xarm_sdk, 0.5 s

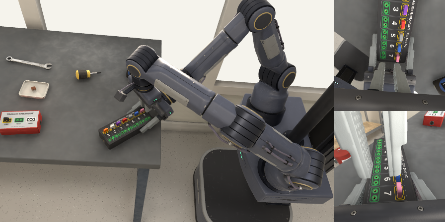R 596 29 20, 72 56 -41, 61 -79 0, 70. L 570 14 95, -10 -8 -99, 61 -79 0, 15. Camera 599 616 914, -10 -58 -81, -99 0 12
right.set_servo_cartesian([596.1, 28.6, 19.9, 179.7, -65.7, 37.9])
right.set_gripper_position(540)
left.set_servo_cartesian([569.8, 14.2, 94.8, 180.0, 7.5, 37.7])
left.set_gripper_position(119)

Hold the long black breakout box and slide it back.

right.set_servo_cartesian([595.3, 28.5, 13.5, 180.4, -64.8, 37.5])
right.set_gripper_position(463)
left.set_servo_cartesian([580.5, -0.4, 83.7, 179.8, 7.4, 37.7])
